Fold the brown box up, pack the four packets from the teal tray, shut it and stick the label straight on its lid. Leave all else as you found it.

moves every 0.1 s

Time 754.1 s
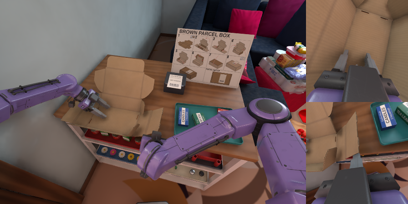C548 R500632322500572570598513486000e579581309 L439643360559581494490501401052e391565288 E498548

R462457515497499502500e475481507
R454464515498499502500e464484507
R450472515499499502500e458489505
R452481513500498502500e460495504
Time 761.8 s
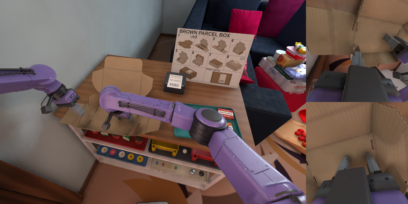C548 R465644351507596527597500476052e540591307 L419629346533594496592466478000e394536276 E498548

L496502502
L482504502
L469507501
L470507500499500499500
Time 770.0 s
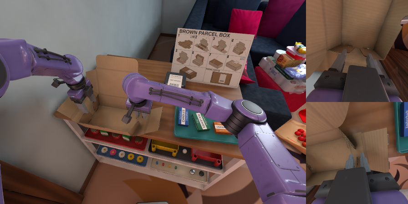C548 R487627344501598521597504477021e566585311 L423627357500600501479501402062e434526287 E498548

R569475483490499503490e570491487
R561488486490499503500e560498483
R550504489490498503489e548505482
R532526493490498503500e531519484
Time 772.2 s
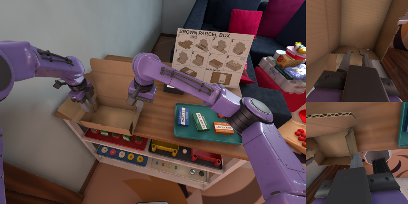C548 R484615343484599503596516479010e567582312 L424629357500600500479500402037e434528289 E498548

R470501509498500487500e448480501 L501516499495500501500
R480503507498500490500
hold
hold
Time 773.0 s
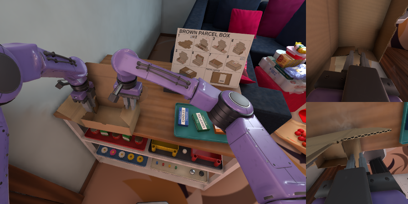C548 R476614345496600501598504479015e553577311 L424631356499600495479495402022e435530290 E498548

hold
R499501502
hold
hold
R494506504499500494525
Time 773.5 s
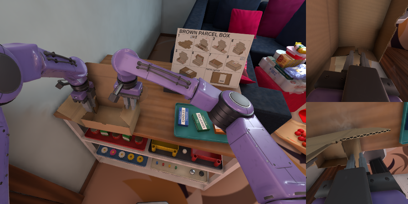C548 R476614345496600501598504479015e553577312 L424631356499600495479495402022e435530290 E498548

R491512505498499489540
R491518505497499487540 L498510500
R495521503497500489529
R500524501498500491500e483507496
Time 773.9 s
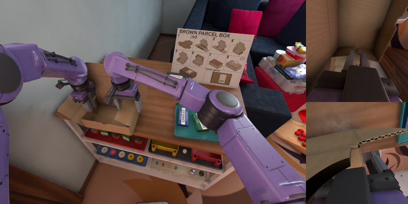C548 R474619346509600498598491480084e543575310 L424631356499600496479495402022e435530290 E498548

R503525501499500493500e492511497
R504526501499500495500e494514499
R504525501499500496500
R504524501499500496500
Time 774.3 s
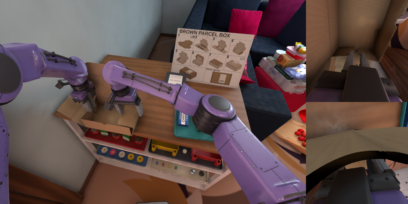C548 R475627346515599497597484480084e541579309 L424630356499600496479495402022e435530290 E498548

R504524501499500497496
R506527500
R507527500500500500486e510517501
R505527501500500502500
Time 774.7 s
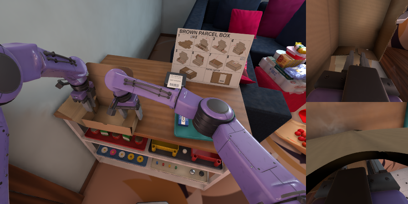C548 R476633345517599497596483480068e542582309 L424630357499600496479496402022e435530290 E498548

R504525503502500504490
R503519507510499505500
R503513511519499505486e529511503
R504506516529498503500e529508503
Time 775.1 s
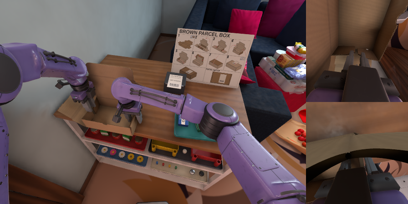C548 R478641347511599507597491479043e549587310 L424630356499600496479495402022e435530290 E498548

R504501519533498501483e525505502
R503499520535498499500e517499502
R502497519532498498494e512499501
R501498514522499498500
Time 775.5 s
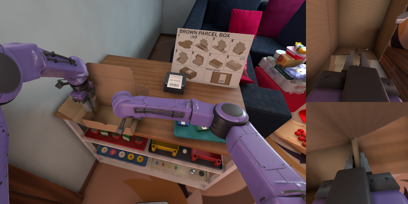C548 R480641353510588546598500479021e556588311 L424630357499600496479495402022e435530290 E498548

R501500508511500498490
R500502504503500499490
R499502502500500499493
R498502502500500500493
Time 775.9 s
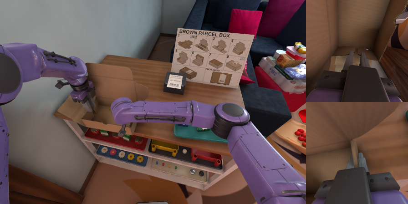C548 R480640354510583554598501480013e557588311 L424630356499600496479495402022e435530290 E498548

R499502502500500500494
hold
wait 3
R498502502500501500507 L499510500
R498503502 L499509499499499500507
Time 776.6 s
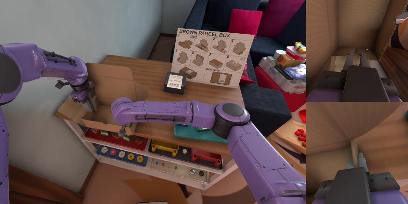C548 R480640354510583554598500480013e557588311 L424630356499600496479495402022e435530290 E498548

R499504502500501500507
R499506503
R499509503
R499514503
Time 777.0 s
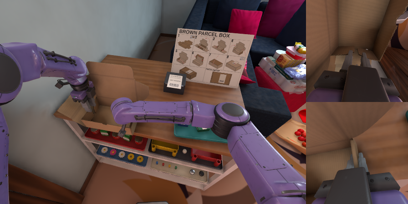C548 R480640354510583554598501480013e556588311 L424630357498600496479495402028e435530290 E498548

R499518503
R499521502500500500507
hold
R499515503500501500507
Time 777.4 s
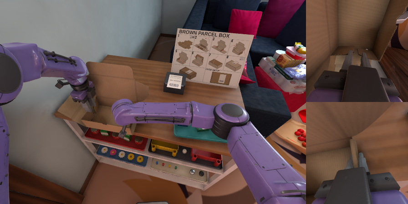C548 R480642354510584554598501481014e556589311 L424630357498600496480496402028e435530291 E498548

R499509503
R499503503e500504499 L498510500
R499502503e498501500 L498505500
Re498501500 L498499500
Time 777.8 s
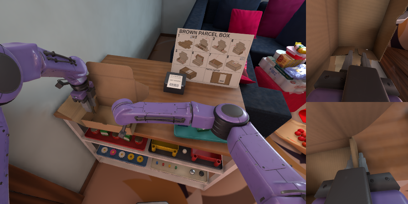C548 R480642354510584553598501480014e556589311 L424630356498600495479495402027e435529290 E498548

L498493500
L496488500499498499497
R500502502 L483485504499485499500
L468485507500471500497
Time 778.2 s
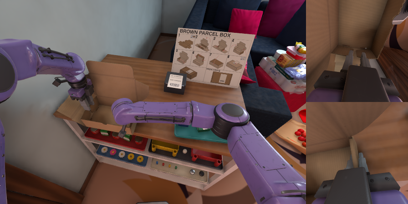C548 R480642354510584553598501480014e557588310 L423626356499600494484494402025e435528288 E498548

L455487510500460500500
L451488510500457500497
L451489509499457500500e484512508
L452490509500457500497e484513508
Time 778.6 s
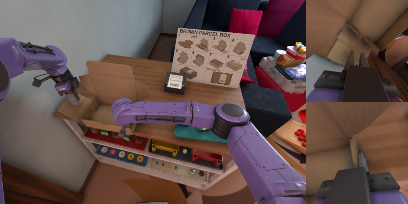C548 R480642354510584553598501480014e557588310 L407621359502600494533494406019e429531290 E498548

L454493509500457500500e484516509
L457497509500456500497
L465504508499456500500
L474513506500457500497
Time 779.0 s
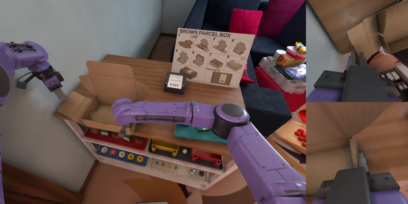C548 R480642354510584553598501480014e557588310 L392620362505600496576493435013e423537293 E498548

L488524504500457500500
L498531502500459500497
L504526501500471500500
L503514501500485500497
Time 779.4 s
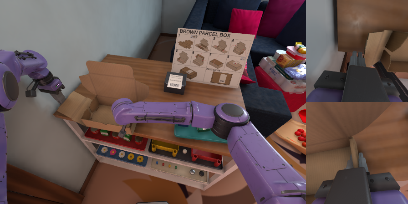C548 R480642354510584553598501480014e557588310 L389629363507600498597493478005e423542296 E498548

hold
hold
L500501500
L501501500500501499500
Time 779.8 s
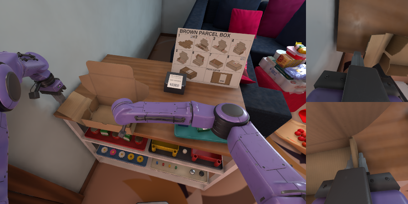C548 R480642354510584553598501480014e557588310 L390629363507600499598493482000e423542296 E498548

L506501501499502496500
L513498501498502493500
L523488499498502491500
L531477495498501491500
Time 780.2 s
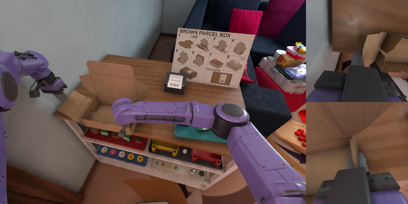C548 R480642354510584553598501480014e557588310 L393628363513599497597487480000e422542295 E498548

L540472492e517475489
L543472491499500497500e525472488
L543475491
L542477492
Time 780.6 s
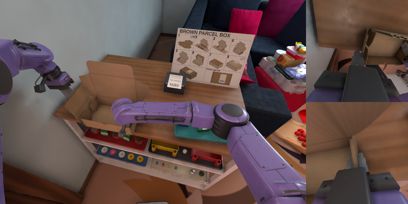C548 R480642354510584553598501480014e557589310 L409618359518598496596481480000e428533291 E498548

L539482492500500502500
L537489493501500506515
L533496493502500510500
L530501494503500514540
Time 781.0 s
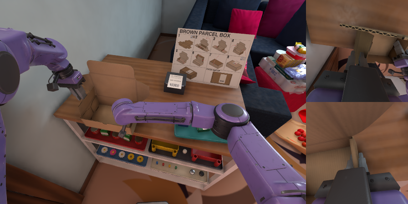C548 R480642354510584553598501480014e557589310 L422614357510599498597489480029e440526286 E498548

L522506496503500516500
L516511497503501516528e536500492
L508516499502501514500e521502497
L502521500502500511516e508503501
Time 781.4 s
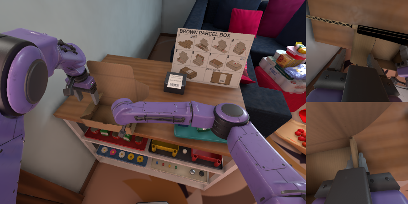C548 R480642354510584553598501480014e557589310 L427617356492600502597508479082e453525283 E498548

L497524501501500508500e501505505
L495526501501500506500e497507507
L495525501501500505500e494507507
L495524501501500504500e492506507
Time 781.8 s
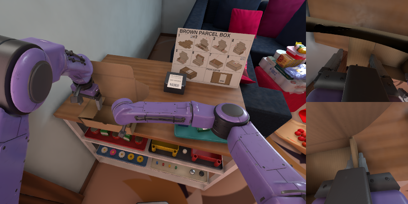C548 R480642354510584553598501480014e557588310 L426626356484599503597516480084e452527285 E498548

L495523501501500503500e491506508
L494523502501500503496e490507509
L493525502500500501500
L492526502499500500485
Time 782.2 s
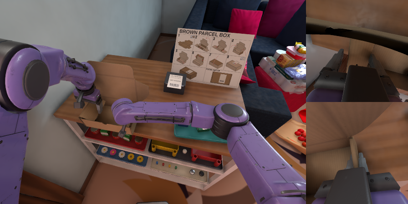C548 R480642354510584553598501479014e557589310 L425633356483599504596517480068e448529288 E498548

L494526502499500497500
L492525503501500496489
L496519507508500492500
L500512511517501488486
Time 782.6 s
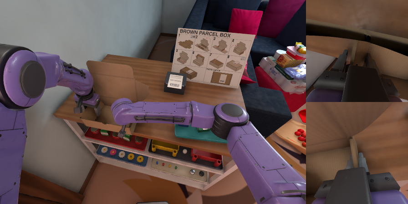C548 R480642353510584553598501479014e557588310 L423641357490599507597511480043e443532291 E498548

L502505515525502486500
L502500518531502485484
L503497519533502486500
L503496518531502488494
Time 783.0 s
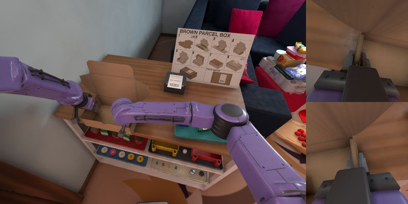C548 R480642354511584553598501479014e557588310 L424641363507591541598501480021e426528287 E498548

L502495513522501493500
L501497508512500497479
L501498504504500499500
hold
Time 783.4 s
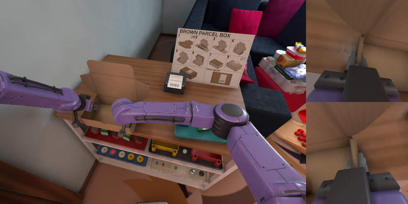C548 R480642354511584554598501479014e557588310 L424640366512584553598500479013e413530284 E498548

hold
hold
hold
L501501501501499500507
L501503501
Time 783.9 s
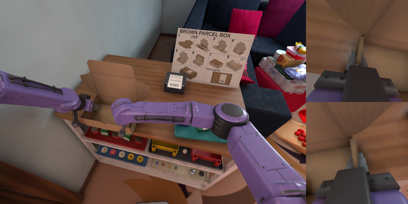C548 R480642354511584553598501479014e557588310 L424640366512584553598500479013e412530284 E498548

L501507501
L501510501501500500507
L500514500
L500517500500500500507
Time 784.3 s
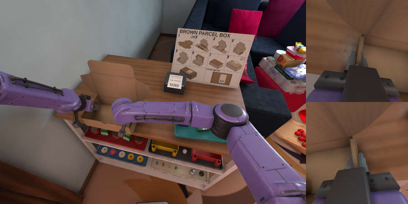C548 R480642354511584553598501479014e556589310 L424641366511583554598501479014e411531284 E498548

L500517499499499499507
L500514500
L500508500
L500503500
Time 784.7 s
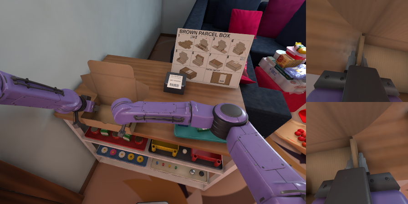C548 R480642354511584553598501479014e556589311 L424642366511584553598500479014e412531285 E498548

L500501501
hold
hold
hold
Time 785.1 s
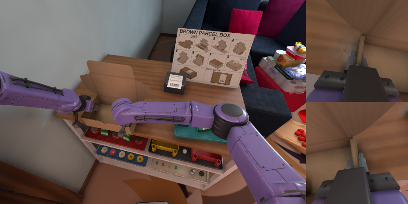C548 R480642354511584553598501479014e557588310 L424642366512584553598500479014e412531284 E498548

R500503501501499500490 L501499501501499500524
L500494499
L498480490
L496466480501500500500
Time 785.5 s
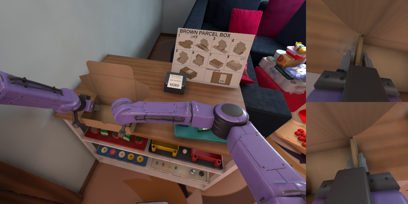C548 R480642354511584553598501480013e557588310 L424641365511584553598500479038e412529282 E498548

L494460475
L495464477
R501501501 L495470480
L496473483
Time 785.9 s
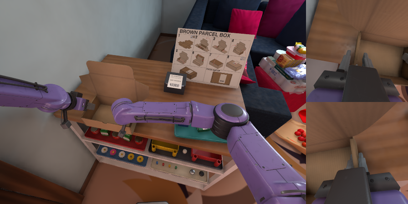C548 R480642354510584553598501480013e557588310 L422627357512583554598500479038e412519271 E498548

R501500501 L497481488
hold
hold
hold
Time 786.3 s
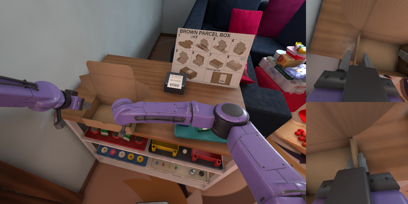C548 R480642354511584554598501480013e557588310 L422622353512583554598500479038e413515266 E498548

hold
hold
L500499499
L501498498
hold
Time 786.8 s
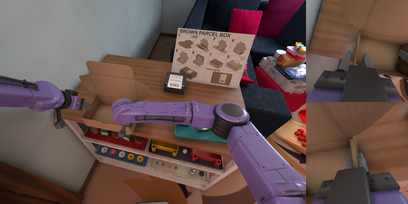C548 R480642354511584553598501480013e557588310 L422622353512583554598500479038e413515266 E498548

hold
hold
hold
B509500506
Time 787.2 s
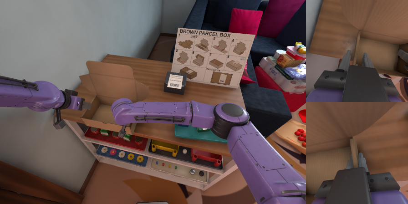C548 R480642354511584554598500480013e557588310 L422622353512583554598500479038e413515265 E498548

B523500517
B537501527
R498503504 B541501531
L498503503 B534501525
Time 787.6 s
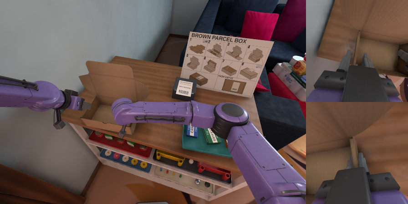C548 R480642353510584553598500480013e558588306 L422622352512584554598500479038e414515263 E498548

B519500514
R501500497 L501497496
hold
hold
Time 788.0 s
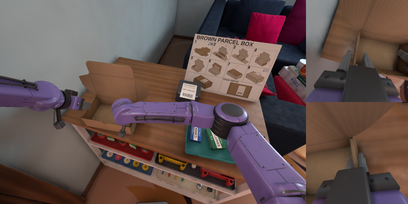C548 R480642354511584554598501480013e557588310 L422621353512583554598500479038e413515266 E498548

hold
hold
hold
hold
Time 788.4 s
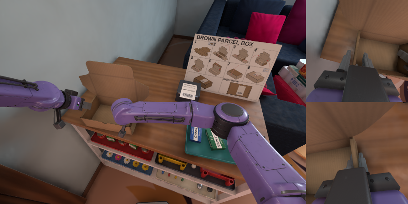C548 R480642354511584553598501480013e557588310 L422622353512583554598500479038e413515265 E498548

hold
hold
R510499498500501500500 L493491502498512503500
R522499496500503500500 L487481505496523506500
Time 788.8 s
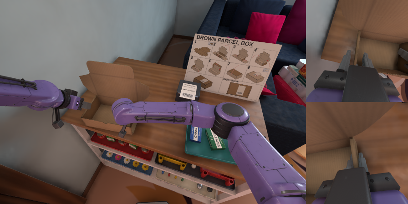C548 R481642354511584553598501479013e557588310 L422621353512584553597500477038e413515265 E498548

R534498494500504500500e532499500 L488474513495532508500
R540499492500505500500 L496474520494534508500
R544500492500506500500 L507478526494534508500
R545500492500506500500e538495496 L513482528494534508500
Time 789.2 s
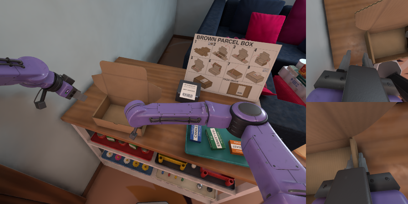C548 R494642351513584553597501475013e569587310 L419612359523589540580506441038e406519266 E498548

R540501493500505500500e533497495 L516485529494534508500
R533501493499504500500e528500494 L517486529495534508500
R521501495 L518486529495534508500
R511500498500502500513 L520488528495534508500
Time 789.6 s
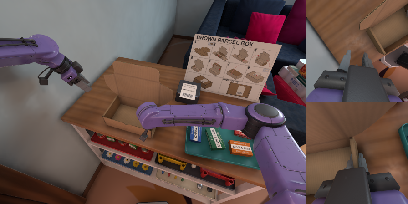C548 R506642349516584552595501470013e579587308 L425607369527593523549508413038e407527278 E498548

L524490526494534508500
L527493523494534508500
L531497519495534508500
L533500515495534508500
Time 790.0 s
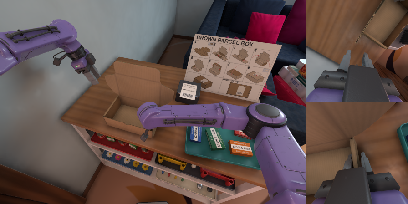C548 R506642349516584552595501469026e580587308 L435605378523597503503503400038e417538292 E498548

L535504511495534508500
L534505508495532508500
L524505504497523505500
L512503502
